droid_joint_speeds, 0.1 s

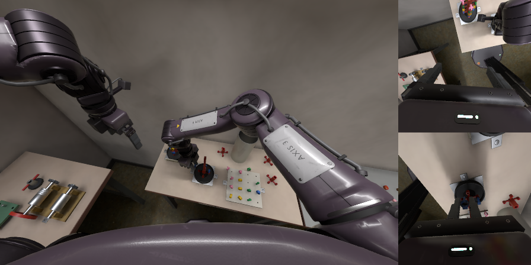R joints 89 -14 -128 67 -70 18 -74, 427 21 106, -11 -25 -96, 91 -41 0, 21. L joints 152 49 -136 125 -75 33 124, 394 242 404, 0 0 -100, -50 -87 0, 110. Torso joints 851. Base. Camera 132 2 756, 62 -1 -78, -2 -100 0

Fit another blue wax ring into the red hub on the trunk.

[-0.11, 0.08, -0.05, 0.09, 0.07, -0.26, -0.36, 0.81, 0.03, 0.01, 0.00, -0.01, -0.02, 0.02, -0.02, 0.00, -0.011, 0.000, 0.000, 0.00]
